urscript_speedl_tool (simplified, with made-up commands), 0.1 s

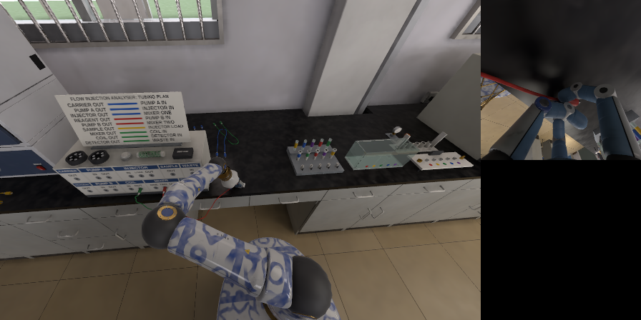R -22 747 511, 28 92 26, 68 -38 63, 14, tips 0 28 103, 8 0 126, -8 0 126. Base. Head -5 47. Camera 749, 0 73 68, 100 0 0

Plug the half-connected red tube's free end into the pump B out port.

speedl(in_tool([-0.038, 0.002, -0.120, 0.05, 0.14, -0.31]), a=5)
rq_move(234)
set_thumb([0.000, 0.000, 0.000])
set_index([0.000, 0.000, 0.000])
set_middle([0.000, 0.000, 0.000])
set_base([0.000, 0.000, 0.00])
set_head([0.00, 0.00])
